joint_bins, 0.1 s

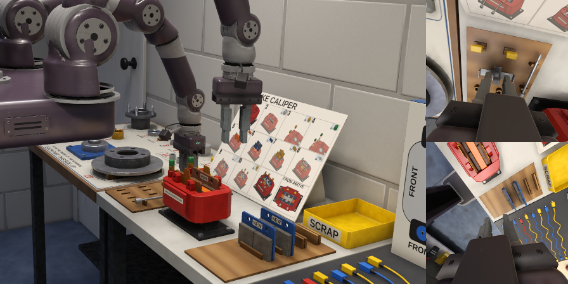R joints 0 17 28 109 0 26 -70, 394 -189 256, -1 0 -100, 94 -34 -1, 28. L joints 3 72 18 63 0 27 -3, 525 214 35, 0 0 -100, 0 -100 0, 28. Torso joints 854. Base. Camera -314 -1185 557, 53 81 -25, 84 -54 4

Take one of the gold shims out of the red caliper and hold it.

128 128 128 128 128 128 128 75 126 116 131 138 128 127 124 77 128 128 128 128
